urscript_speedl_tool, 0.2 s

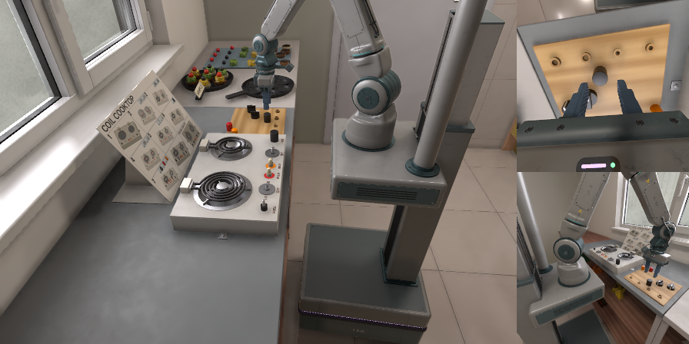R 8 580 1196, 0 100 -1, -17 -1 -99, 42. Base. Camera 668, -3 60 80, 100 4 0

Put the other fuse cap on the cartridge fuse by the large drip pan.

speedl(in_tool([-0.004, -0.018, 0.049, 0.00, 0.00, -0.12]), a=5)
rq_move(158)
set_base([0.000, 0.000, 0.00])
